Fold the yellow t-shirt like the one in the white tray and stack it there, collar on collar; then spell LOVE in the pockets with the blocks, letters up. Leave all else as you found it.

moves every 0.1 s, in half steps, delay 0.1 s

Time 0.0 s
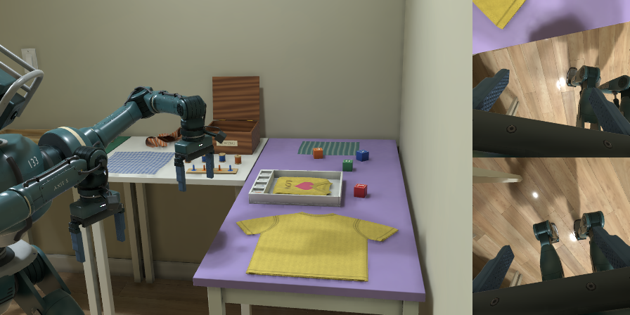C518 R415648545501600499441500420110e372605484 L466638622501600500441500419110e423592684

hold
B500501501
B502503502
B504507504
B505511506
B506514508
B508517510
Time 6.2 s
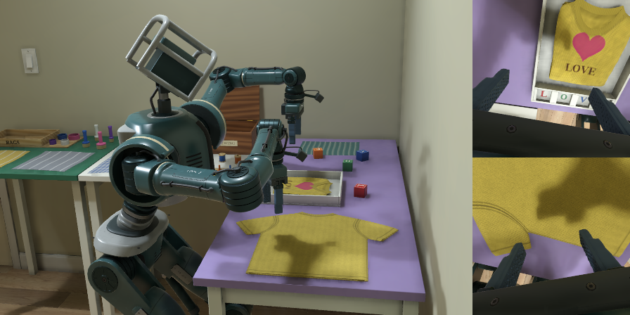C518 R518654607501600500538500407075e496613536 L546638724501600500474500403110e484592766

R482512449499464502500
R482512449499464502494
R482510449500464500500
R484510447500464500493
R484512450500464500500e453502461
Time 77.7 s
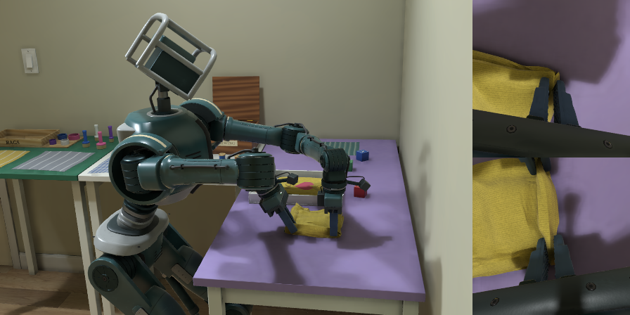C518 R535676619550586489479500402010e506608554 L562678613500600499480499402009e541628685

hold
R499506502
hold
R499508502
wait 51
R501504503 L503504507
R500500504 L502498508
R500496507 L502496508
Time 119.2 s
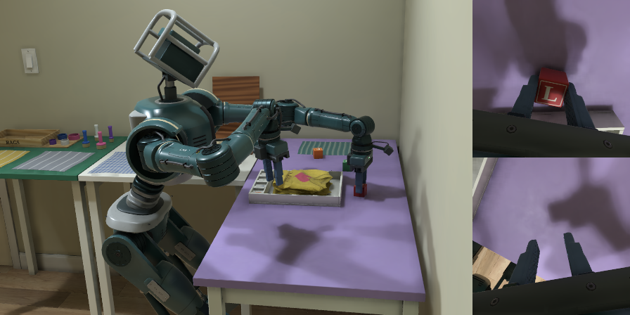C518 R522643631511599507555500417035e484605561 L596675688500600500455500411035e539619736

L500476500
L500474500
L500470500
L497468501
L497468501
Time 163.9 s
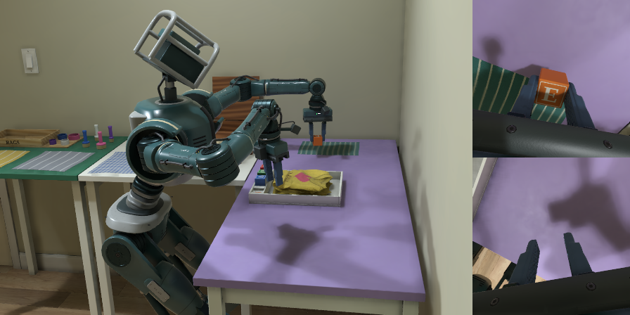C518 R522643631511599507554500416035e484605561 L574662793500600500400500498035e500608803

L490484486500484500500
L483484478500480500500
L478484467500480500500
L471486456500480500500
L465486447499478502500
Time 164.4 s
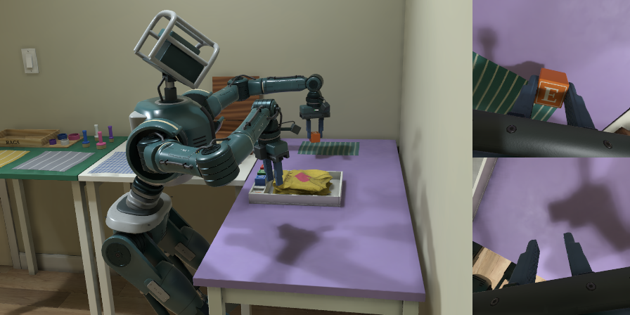C518 R522643631511599507554500416035e484605561 L570657787500600500401500483035e498608804

L459486437499478502500
L455486429500478500500
L452488425500476500500
L450490421499476502500
L447492419499476502500
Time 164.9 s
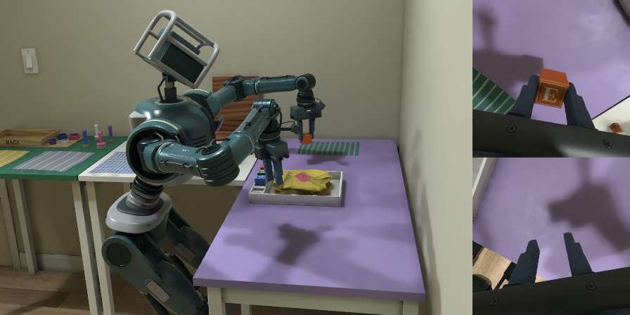C518 R522643631511599507554500416035e484605561 L559653769500600500407500462035e495609806

L448494418500476500500
L449494419500476500500e515484491
L451496420499476502500e519478488
L452498423497476501500
L455500425498476499500
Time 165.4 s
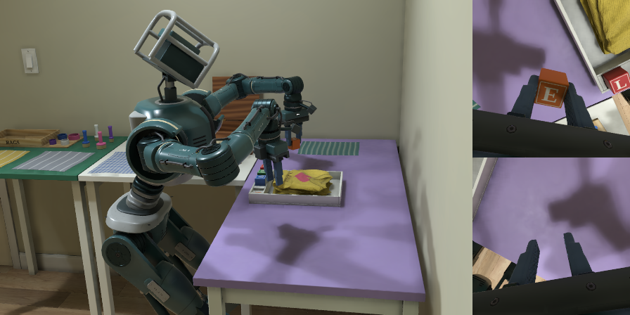C518 R522643631511599507554500416035e484605561 L544651745500600500420500441035e499605803

L453500421500474500500
L451500417499474502500
L448502413499474502500
L448502410497474501500e552464448
L449502412498474499500e554460437
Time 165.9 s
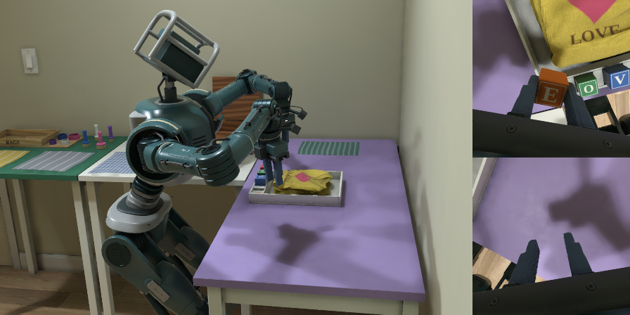C518 R522643631511599507554500416035e484605561 L532651724500600500434500425035e509600795

L450502414500474500500e554460430
L454504419499476502500e550466425
L457504426497476501500e541468424
L463502434498476499500
L470502443498476499500
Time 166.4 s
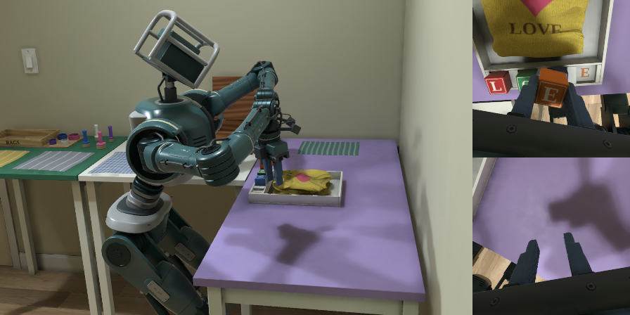C518 R522643631511599507554500416035e484605561 L519652701500600500454500411035e523589775

L475504456499476502500
L482506468499478502500
L489506479500484500500
L493506489500488500500
L495510492
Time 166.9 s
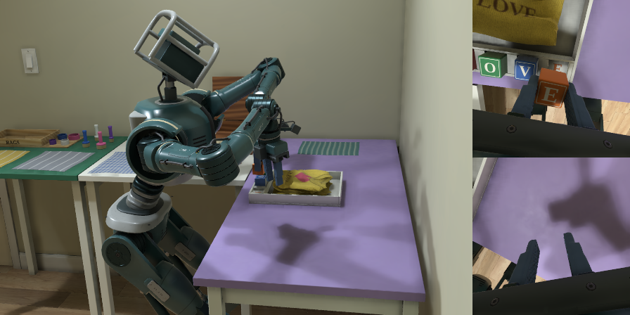C518 R522643631511599507554500416035e484605561 L513653690500600500473500404035e528585762

L496514495498496499500
L496518495
L496518495500498500500
L498520496
L499520497500498500500
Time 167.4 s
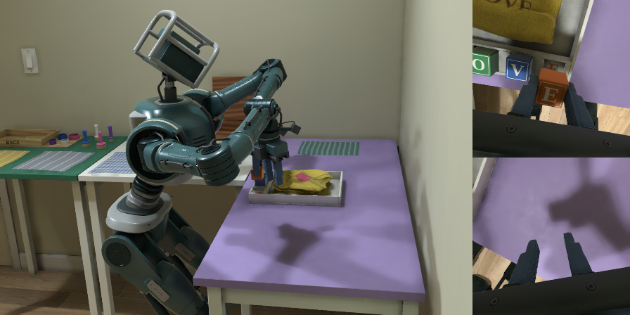C518 R522643631511599507554500416035e484605561 L511657688500600499477499403035e530586759

L499520497
L499518497500498500500
L498518499e503502495
L500516500500498500500e502502497
L500508500e501500498
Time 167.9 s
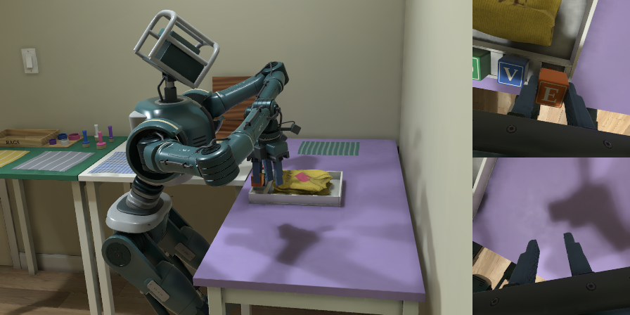C518 R522643631511599507554500416035e484605561 L511663688500600500479500402035e531588757

hold
hold
hold
L501504498
L501508498501498498500
L501510498
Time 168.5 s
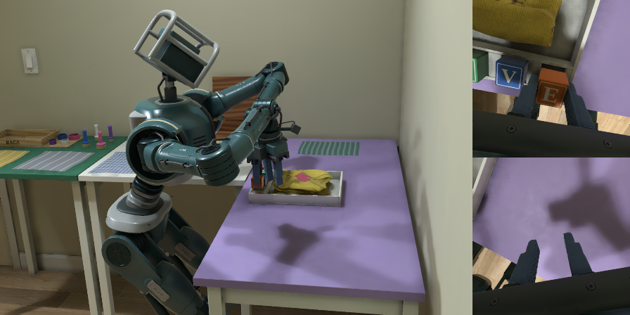C518 R522643631511599507554500416035e484605561 L511664687500600500479500402035e532588756

L499510497500500500500
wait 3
L500500500
hold
L500502500
L500506500
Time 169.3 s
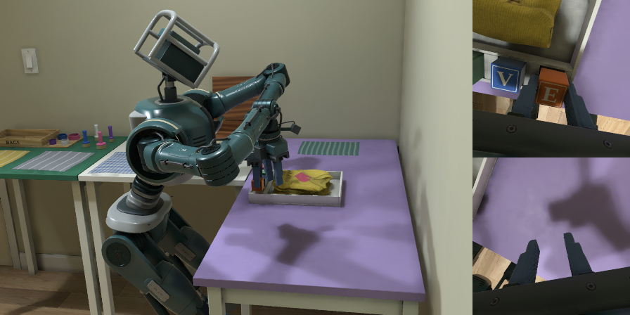C518 R522643631511599507554500416035e484605561 L511666687500600500480500402035e532589755

L500506500
L500506500
L500506500
L500504500
L500504500
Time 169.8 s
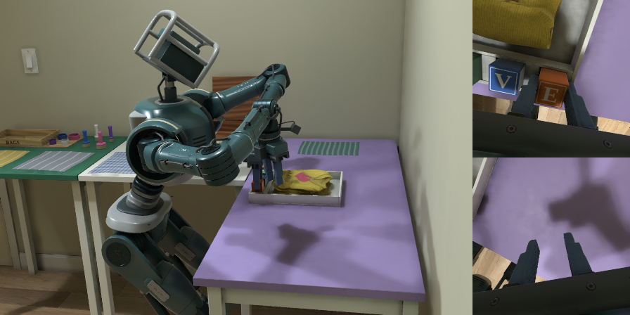C518 R522643631511599507554500416035e484605561 L511668687500600500480500402035e533590755

L500506500
L500506500
L500504500
L500504500
hold
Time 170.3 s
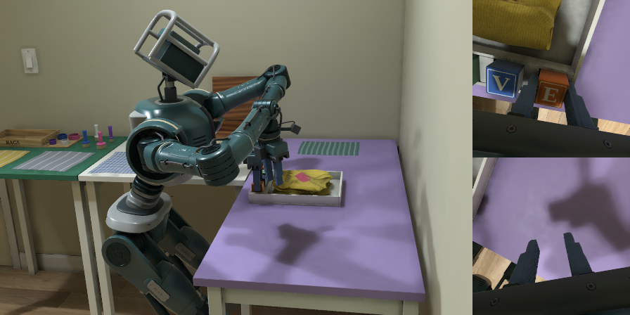C518 R522643631511599507554500416035e484605561 L511669687500600500480500402035e533591754

L500500500
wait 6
L500500500500502500500
hold
hold
L500500500500500500509
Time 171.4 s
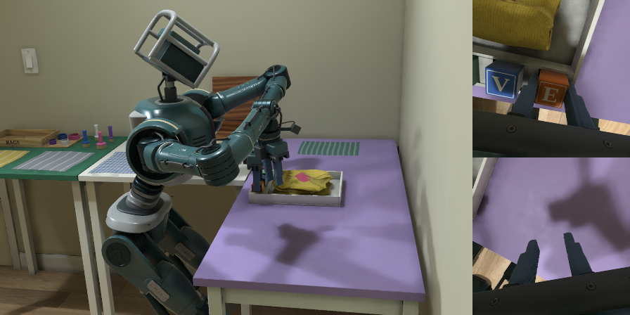C518 R522643631511599507554500416035e484605561 L511669687500600500479500402035e533591754

hold
L500498500500500500510
L500498500500500500508
L500498500
L500496500
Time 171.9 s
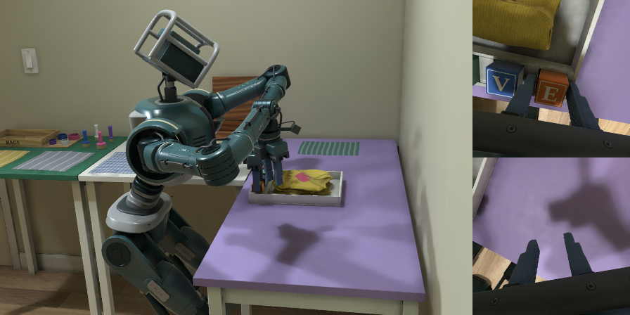C518 R522643631511599507554500416035e484605561 L511669687500600500479500402044e533591754

L500494500
L500492500
L500488500
L500482500
L500478500
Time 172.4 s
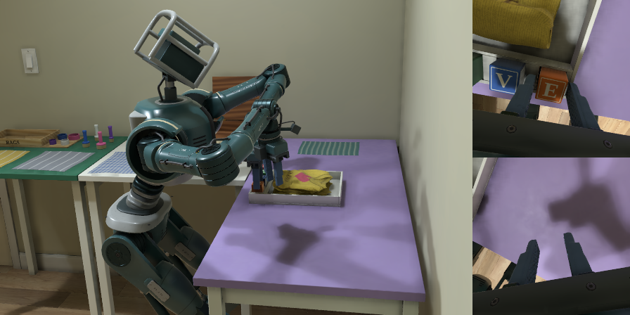C518 R522643631511599507554500416035e484605561 L511666687500600500479500402044e532589755

L502474501
L502472501
L501470503
R500500500500500500505 L501470503500500500503
L502472504500502500500
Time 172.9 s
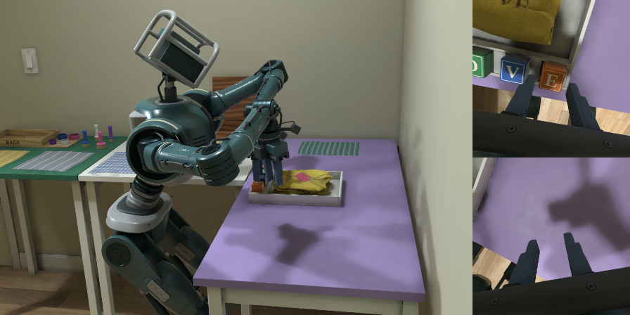C518 R522643631511599507554500416035e484605561 L511659688500600500479500402044e531587757

R500500500500500500510 L504474505500504500507
L511474516500506500500
R500500500500500500506 L518472528500506500508
L525472544502508501500
R500500500500500500506 L531474555502508501507
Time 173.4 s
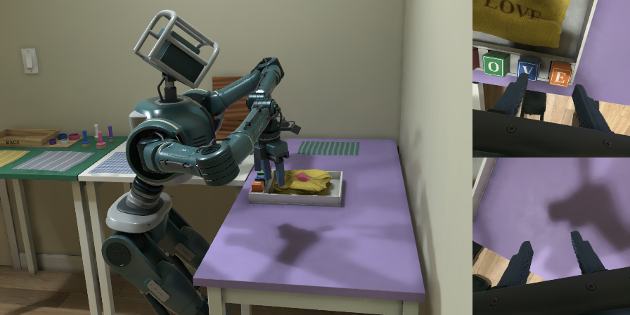C518 R522643631511599507554500416053e484605561 L514651692500600500474500403062e528585764

L537474566500508500500e460510574
R500500500500500500506 L541474573500508500507
L545476578501508498500
R500500500500500500507 L546478581503510499507
L546480581502510501500
